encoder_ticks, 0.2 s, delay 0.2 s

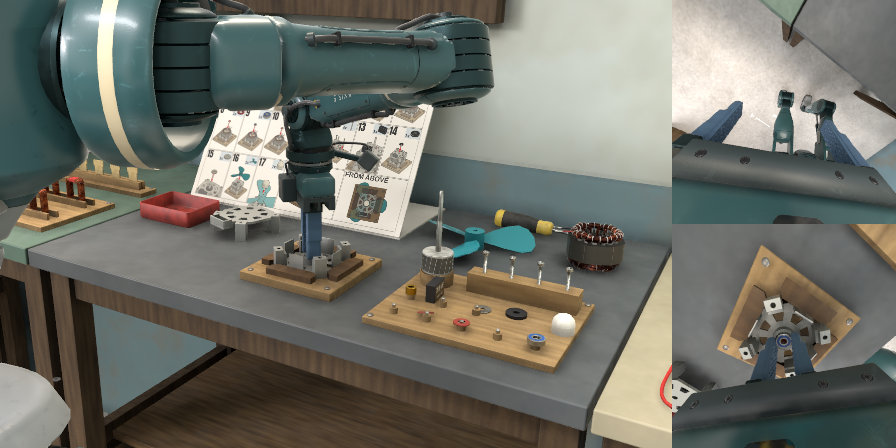R joints 87 51 -106 98 -95 73 -67, 465 -260 41, 0 -1 -100, -91 -43 1, 21. L joints 107 58 -87 131 -72 97 -105, 320 200 244, 0 0 -100, 0 -100 0, 110. Torso joints 381. Base. Camera -569 -489 435, 93 17 -32, 19 -98 1
3043,2627,841,3165,970,2878,1287,21,3266,2709,1057,3543,1232,3150,849,110,381,0,0,2048

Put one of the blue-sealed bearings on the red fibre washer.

3043,2627,841,3165,969,2877,1287,36,3266,2709,1057,3543,1232,3150,849,110,381,0,0,2048
